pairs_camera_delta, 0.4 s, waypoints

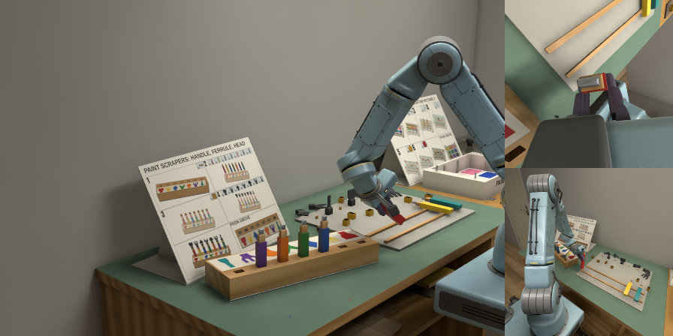R 348 112 1815, 47 59 66, 64 -74 21, 21. Base. Camera 1526, 0 -97 -26

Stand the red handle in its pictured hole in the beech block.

position x=-32 y=-6 z=-53 rotation rx=+12.5 ry=-12.7 rz=+19.9 grip=-21 | base forward=+0 left=+0 turn_left=+0.0
